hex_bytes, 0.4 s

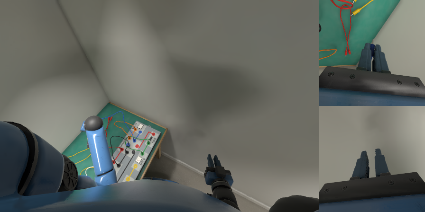R 253 645 144, 14 49 86, -99 0 16, 18. L -411 713 317, -50 84 22, -86 -52 2, 10. Base. Camera 919, 0 82 57, 100 0 0

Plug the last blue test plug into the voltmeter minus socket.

800800800800800800CDE88767F68978476F46CFF3800800800
